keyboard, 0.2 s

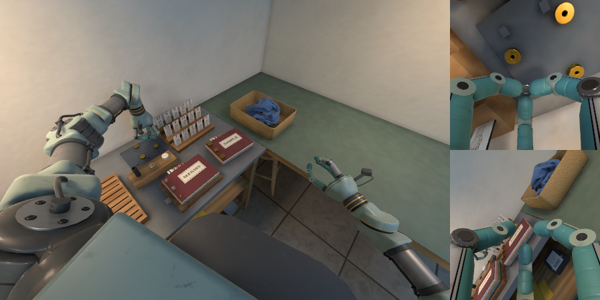R 332 505 381, -39 2 92, 10 99 2, 26, tips 0 -21 146, 18 10 146, -18 11 146. L -365 588 599, 0 100 0, -70 0 -72, 11, tips 0 14 132, 11 -6 133, -12 -7 133. Base. Head 28 48. Camera 646, 0 75 66, 100 0 0

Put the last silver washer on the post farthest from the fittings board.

L> d7 r31 s32 e1 x11
